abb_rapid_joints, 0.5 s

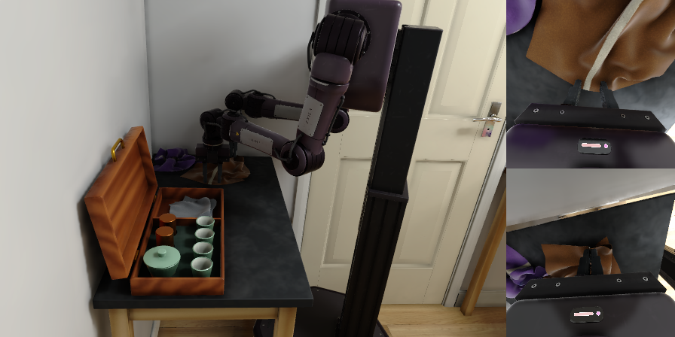R joints 0 0 -11 98 2 -98 84, 446 -156 36, 0 0 -100, -97 -26 0, 2. L joints 7 -3 -29 86 15 -94 -53, 448 38 16, 0 0 -100, -93 -37 0, 35. Torso joints 835. Base. Camera -9 1132 600, 25 -87 -41, -95 -30 6
T_ROB_R: MoveAbsJ [-0.1,0.3,-11.0,98.3,2.0,-97.7,84.2], vmax, fine, tool0;
T_ROB_R: g_MoveTo 1.8;
T_ROB_L: MoveAbsJ [7.2,-3.0,-29.5,86.2,14.8,-94.0,-53.2], vmax, fine, tool0;
T_ROB_L: g_MoveTo 35.4;
Set_torso [835.2];
Set_base [0.0,0.0,0.0];

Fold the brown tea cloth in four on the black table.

T_ROB_R: MoveAbsJ [-0.1,0.3,-11.0,98.2,2.0,-97.7,84.3], vmax, fine, tool0;
T_ROB_R: g_MoveTo 0.0;
T_ROB_L: MoveAbsJ [7.1,-3.0,-29.3,86.0,14.8,-93.6,-53.3], vmax, fine, tool0;
Set_base [0.1,0.0,0.0];
